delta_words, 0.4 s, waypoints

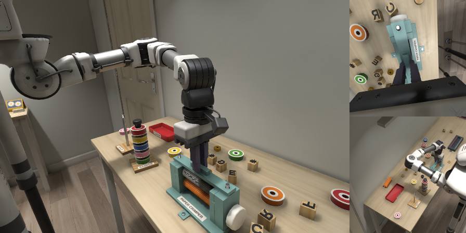R 42 268 406, 0 100 -1, -80 -1 -59, 13. Base. Camera 389, -2 32 95, 100 8 0

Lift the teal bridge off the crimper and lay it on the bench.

R right 17 up 37 away 6 ccw 6 close 13 B500500500
